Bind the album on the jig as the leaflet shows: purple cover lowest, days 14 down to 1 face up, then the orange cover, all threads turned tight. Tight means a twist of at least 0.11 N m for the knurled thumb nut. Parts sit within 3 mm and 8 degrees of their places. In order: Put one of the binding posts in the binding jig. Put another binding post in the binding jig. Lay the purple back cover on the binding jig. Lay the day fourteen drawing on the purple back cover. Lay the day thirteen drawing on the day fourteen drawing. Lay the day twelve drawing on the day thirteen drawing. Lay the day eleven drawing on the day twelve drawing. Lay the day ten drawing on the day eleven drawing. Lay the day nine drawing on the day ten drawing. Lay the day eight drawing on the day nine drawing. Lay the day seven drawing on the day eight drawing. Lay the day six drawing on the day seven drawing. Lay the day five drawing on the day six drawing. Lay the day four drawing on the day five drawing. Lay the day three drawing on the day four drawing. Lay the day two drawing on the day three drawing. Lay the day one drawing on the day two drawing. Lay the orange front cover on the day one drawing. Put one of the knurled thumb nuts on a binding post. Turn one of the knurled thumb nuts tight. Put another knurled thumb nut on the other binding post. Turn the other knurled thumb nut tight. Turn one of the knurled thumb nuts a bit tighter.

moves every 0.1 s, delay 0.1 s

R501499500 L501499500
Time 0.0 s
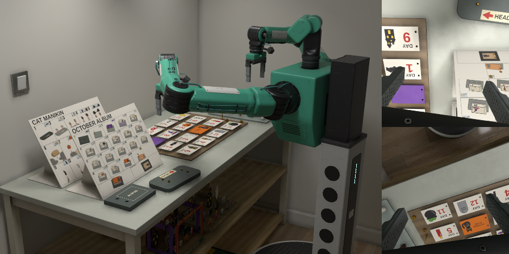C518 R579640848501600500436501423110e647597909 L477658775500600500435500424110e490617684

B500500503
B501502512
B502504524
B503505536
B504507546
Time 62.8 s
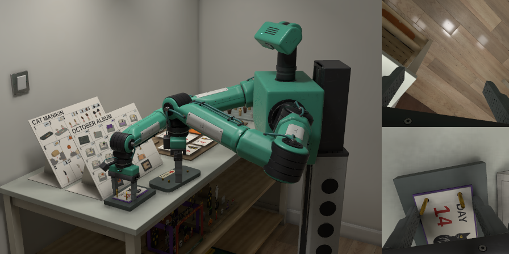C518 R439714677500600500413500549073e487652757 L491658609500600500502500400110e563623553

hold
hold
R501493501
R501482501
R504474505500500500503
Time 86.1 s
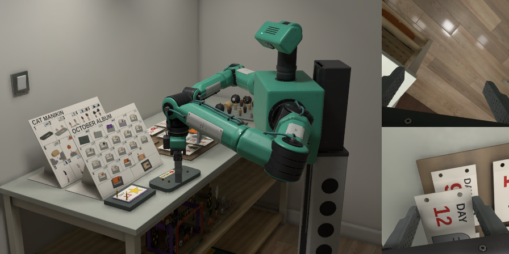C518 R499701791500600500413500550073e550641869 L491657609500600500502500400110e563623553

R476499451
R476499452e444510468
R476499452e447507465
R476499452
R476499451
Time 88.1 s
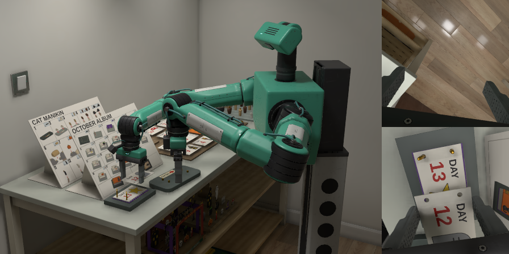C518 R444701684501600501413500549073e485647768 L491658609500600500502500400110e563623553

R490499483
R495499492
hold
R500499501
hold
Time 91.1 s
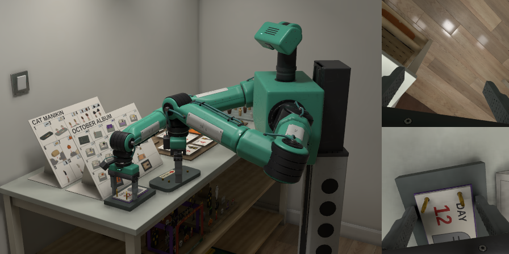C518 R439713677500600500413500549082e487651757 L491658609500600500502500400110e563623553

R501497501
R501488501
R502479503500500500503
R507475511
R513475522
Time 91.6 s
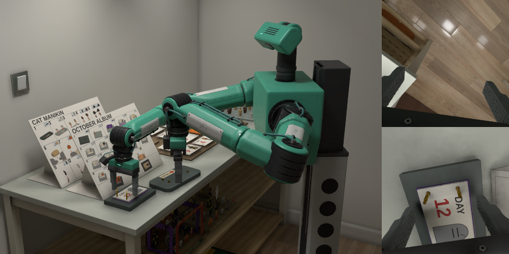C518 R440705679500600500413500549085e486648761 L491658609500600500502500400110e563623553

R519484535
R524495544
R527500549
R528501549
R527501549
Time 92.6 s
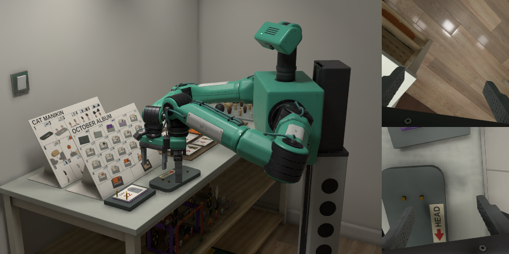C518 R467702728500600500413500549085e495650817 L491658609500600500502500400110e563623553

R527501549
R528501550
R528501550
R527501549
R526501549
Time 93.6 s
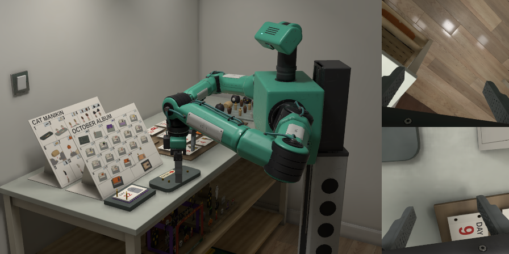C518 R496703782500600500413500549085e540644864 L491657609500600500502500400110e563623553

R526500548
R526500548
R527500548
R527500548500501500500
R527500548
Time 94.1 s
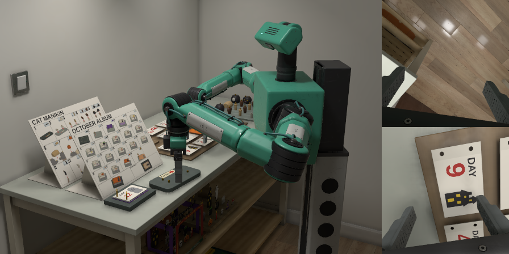C518 R510703808500600500413500550085e575634875 L491657609500600500502500400110e563623553

R527501548
R526501548
R526500548
R527500547e550484490
R527500548
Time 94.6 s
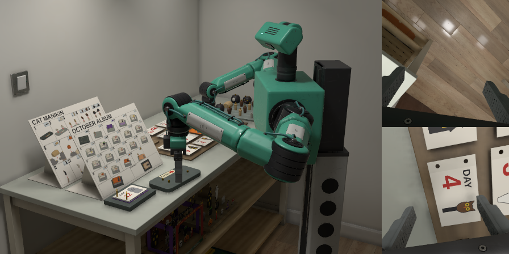C518 R525704835500600500413500550085e606623872 L491657609500600500502500400110e563623553

R527500548
R527500548
R526500548e533491486
R526500547e528494487
R526500547e524493488
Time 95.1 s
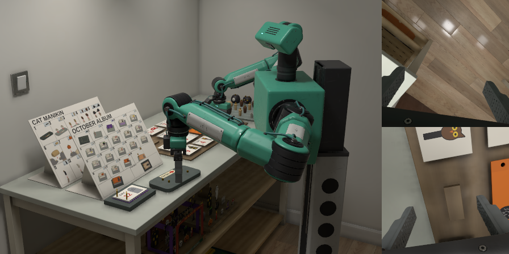C518 R539704862500600499413500550085e626617864 L491657609500600500502500400110e563623553

R526500545e517495490
R522500537e514497492
R517500529e508498495
R511500518501500500500e505499497
R506499510
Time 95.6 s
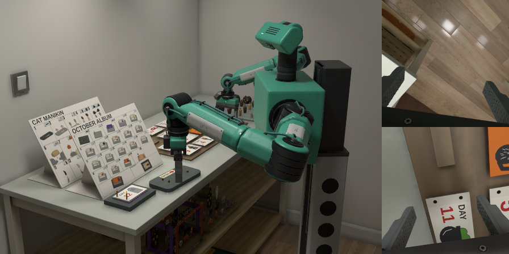C518 R549704880500600499413500550085e633615860 L491657609500600500502500400110e563623553

R503499504
R501499501
hold
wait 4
R500499498
hold
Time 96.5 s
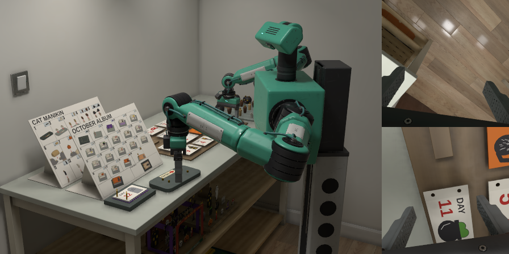C518 R550704881500600500413500550085e633615860 L491657609500600500502500400110e563623553

hold
R501500500
hold
R502503502
R503508504
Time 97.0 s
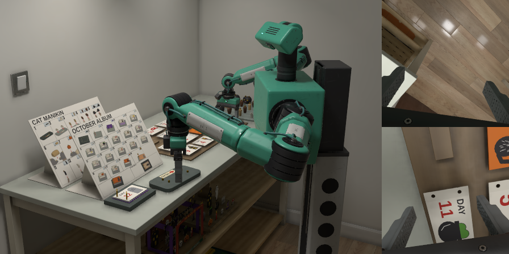C518 R550705881500600500413500550085e633615860 L491657609500600500502500400110e563623553

R503512506
R502513505
R502512503
R502511502
R501508501
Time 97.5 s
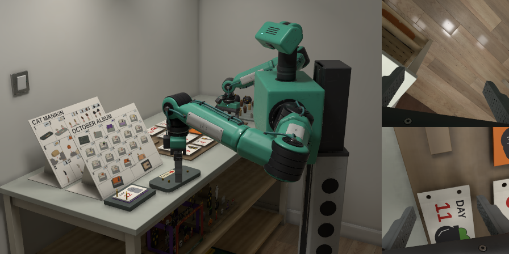C518 R550712884500600500413500550085e631616862 L491657609500600500502500400110e563623553

R501506500
R501504499
Re502505500
hold
hold
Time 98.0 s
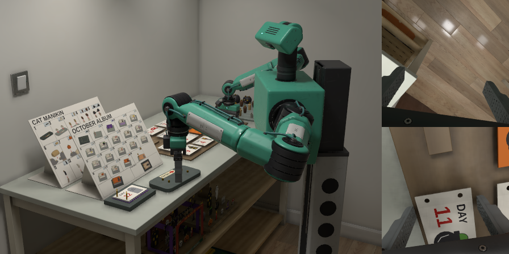C518 R550714884500600500413500550085e630617862 L491657609500600500502500400110e563623553

R501499500500500500485
hold
hold
hold
R501493500
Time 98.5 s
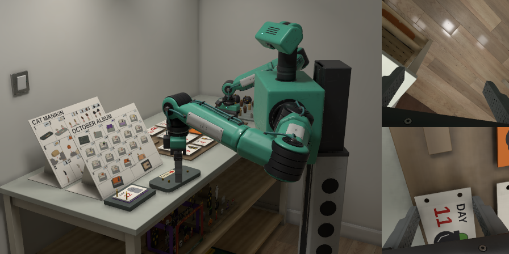C518 R550714884500600500413500550073e631617862 L491657609500600500502500400110e563623553

R501483500500500500496
R498475494
R493470485
R487476474
R481488462e491502505
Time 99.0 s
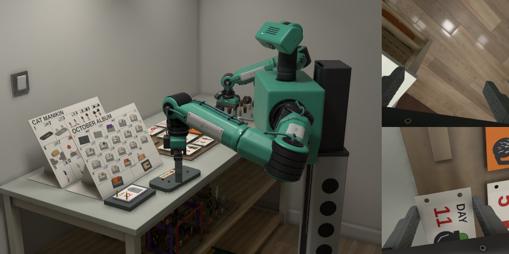C518 R548703879500600500413500550073e633615860 L491657609500600500502500400110e563623553

R476497455e486505509
R475499453e478507512
R475499452e475507513
R475499451e469509514
R475500451e465512515
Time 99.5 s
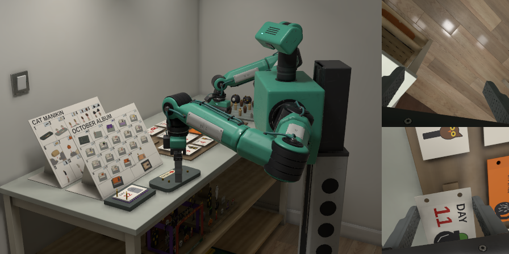C518 R533701851500600500413500550073e620618867 L491658609500600500502500400110e563624553

R475499452e460514515
R475499452e455516514
R474499451e450518513
R475500452
R475499452
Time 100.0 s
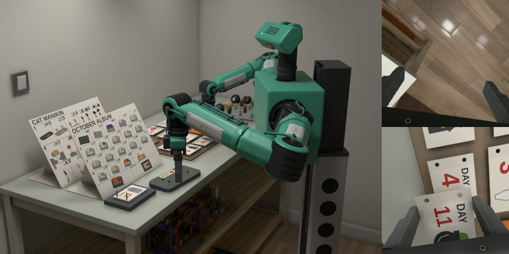C518 R519701825500600501413500550073e595627874 L491657609500600500502500400110e563623553

R475499452
R475499452
R475499452
R475499452
R475499452e435519482
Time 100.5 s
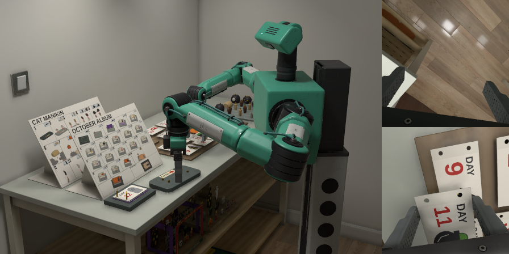C518 R504701798500600501413500550073e560639872 L491657609500600500502500400110e563623553

R475499452e437515478
R475499452
R476499452499499500500
R475499452
R475499452
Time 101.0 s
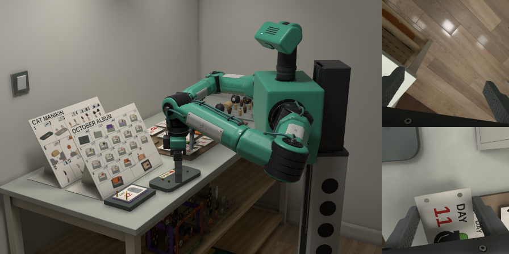C518 R490701771500600500413500549073e527647856 L491658609500600500502500400110e563623553

R475499452
R475499453e457505458
R475499452e460503457
R476498453
R476499453
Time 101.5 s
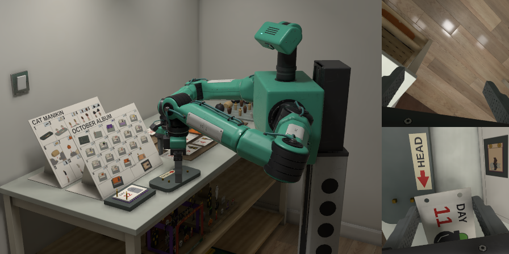C518 R476701744500600500413500549073e504651832 L491658609500600500502500400110e563623553

R475499453
R475499453
R475499453
R475499454
R475499454
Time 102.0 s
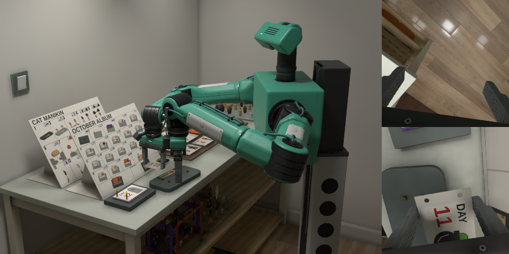C518 R461702717500600501413500549073e490651805 L491658609500600500502500400110e563623553

R475499453
R474499453
R474499454
R475499455
R478499459
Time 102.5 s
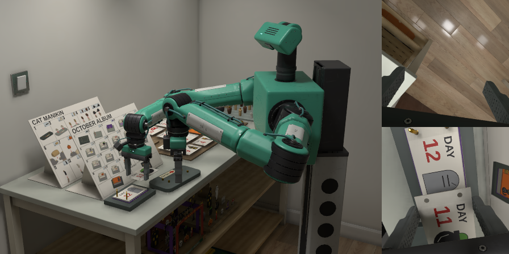C518 R447702690501600500413500549073e485649775 L491658609500600500502500400110e563623553

R482498467
R487498478
R492499489
R496500496
hold
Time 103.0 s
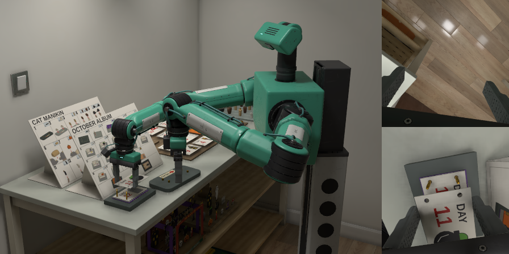C518 R441701679500600500413500549073e486647761 L491658609500600500502500400110e563623553

R501499501
hold
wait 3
R501499503
hold
hold
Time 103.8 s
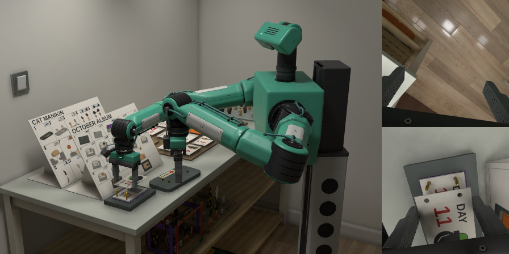C518 R440702679500600500413500549073e486647761 L491658609500600500502500400110e563623553

hold
R499501496
R497504493
R498505495
R500505499
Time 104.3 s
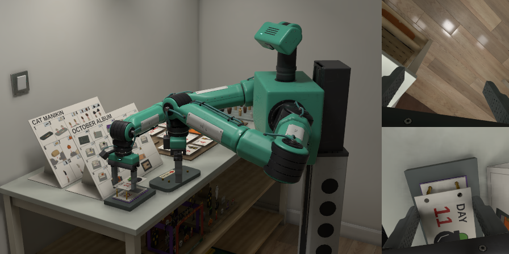C518 R439703677500600500413500549073e486647758 L491658609500600500502500400110e563623553

R501505501
R501506501
R501510501
R501514501
R501514501
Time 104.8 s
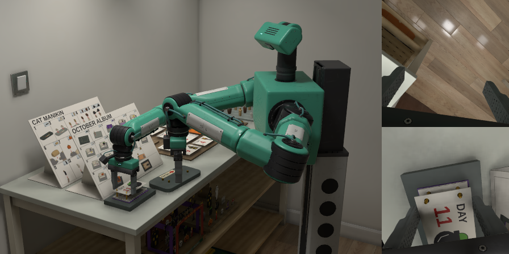C518 R439708677500600500413500549073e487649758 L491658609500600500502500400110e563623553

R501511501
R501505501
hold
hold
R501499501500500500510
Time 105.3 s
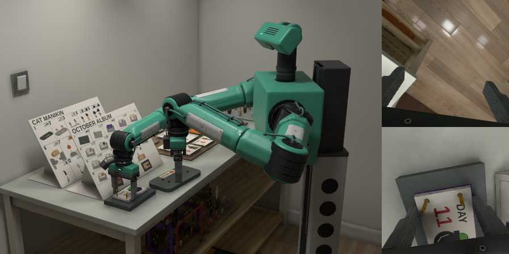C518 R439712677500600500413500549073e487652757 L491658609500600500502500400110e563623553

R501499501500500500509
hold
hold
R501493502
R501484502
R504477507500500500503
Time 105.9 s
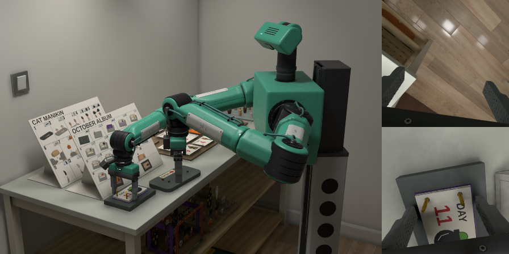C518 R439711677500600500413500549082e487651757 L491658609500600500502500400110e563623553

R511475516
R517480528
R523490539
R527498546
R528501548
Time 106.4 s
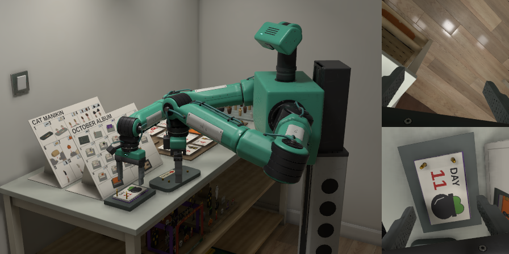C518 R446701688499600500413499549085e485648773 L491658609500600500502500400110e563623553

R528501547
R528501547
R528501548
R528501548
R528501548
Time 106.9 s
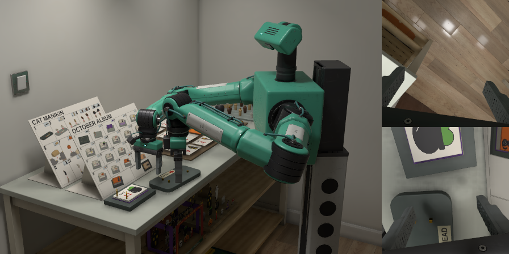C518 R462702716499600500413499549085e491651808 L491658609500600500502500400110e563623553

R528501548
R528501547
R528501548
R526501548
R524501549
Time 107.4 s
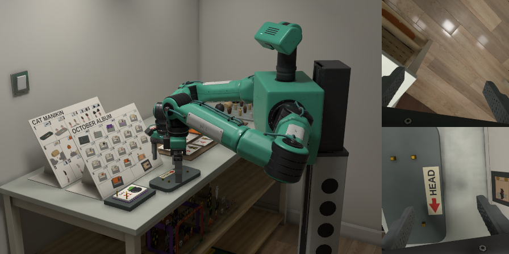C518 R477702742499600500413500549085e505651834 L491658609500600500502500400110e563623553

R521501551
R516501552
R510501553
R504501554
R498500554
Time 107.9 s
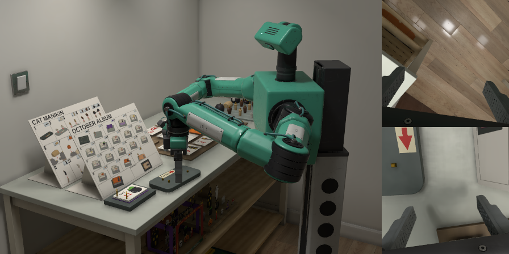C518 R485703768500600500413500549085e523648853 L491658609500600500502500400110e563623553

R493500553500501500500
R488500551
R483500550
R479500549
R477500548e512493506
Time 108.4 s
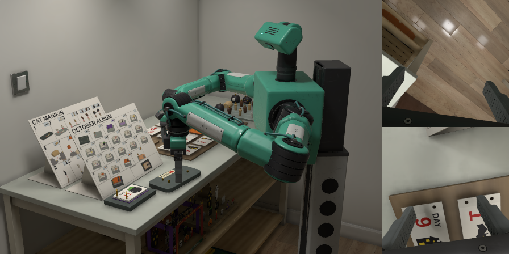C518 R478703799500600499413501550085e544643866 L491657609500600500502500400110e563623553

R476500547e508494504
R476499547e504495502
R477500547
R477500547
R477499547
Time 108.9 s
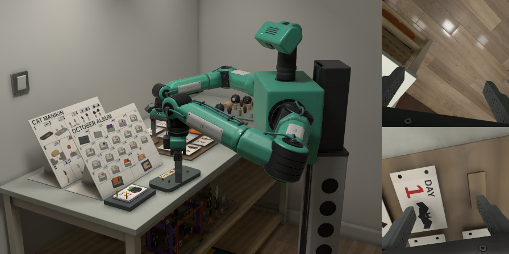C518 R464704826501600499413501550085e547641868 L491658609500600500502500400110e563623553

R476499547
R476500547
R477500546
R480499540
R483499531501500501500
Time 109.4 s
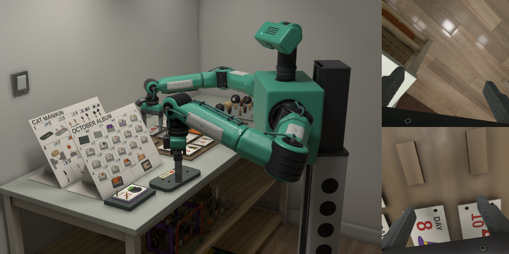C518 R451704852501600499413501550085e542642865 L491657609500600500502500400110e563623553

R488499522
R494499512
R498499506
hold
hold
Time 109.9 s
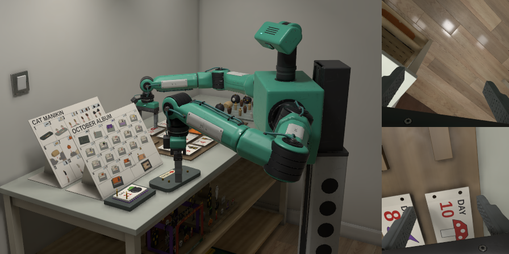C518 R446705860500600500413500550085e539642864 L491657609500600500502500400110e563623553

hold
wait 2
R501499499
R501499498
hold
hold
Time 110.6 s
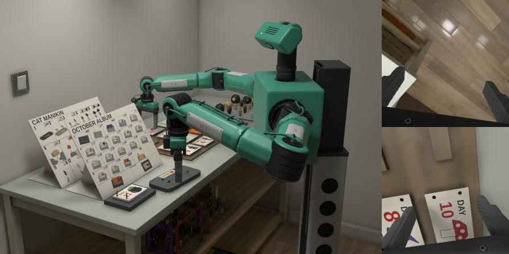C518 R446705860500600500413500550085e539642864 L491657609500600500502500400110e563623553

hold
R502505504
R504512507
R504514508
R503514507
R503512504
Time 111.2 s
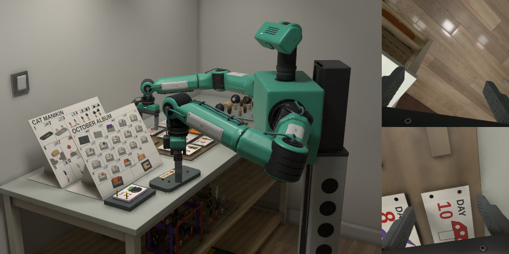C518 R447709862500600500413500550085e540644864 L491657609500600500502500400110e563623553

R502510502
R501508501
R501505500
R501502499
hold
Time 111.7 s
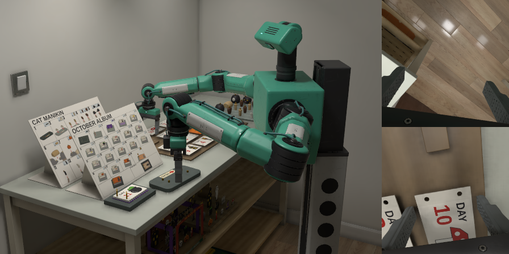C518 R448715864500600500413500550085e540645864 L491657609500600500502500400110e563623553

hold
R501498500500500500485
hold
hold
hold
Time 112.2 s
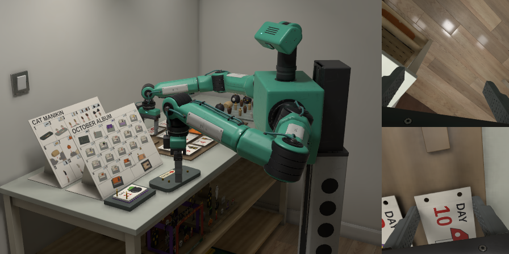C518 R448715864500600500413500550073e540645864 L491657609500600500502500400110e563623553

R500497499
R501489499500500500496
R502479498
R505470492
R509468483
R516479470
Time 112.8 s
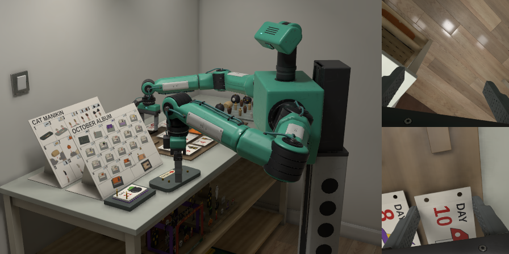C518 R449705861500600500413500550073e542642865 L491657609500600500502500400110e563623553

R521492459e513493506
R523498453
R524499451
R524500451
R524500451
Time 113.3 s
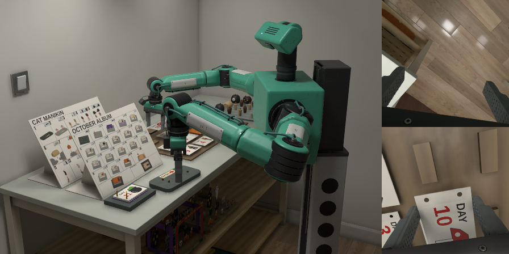C518 R460701838500600500413500550073e548640868 L491657609500600500502500400110e563623553

R524500451
R524500450
R524500450
R524500451
R524500451
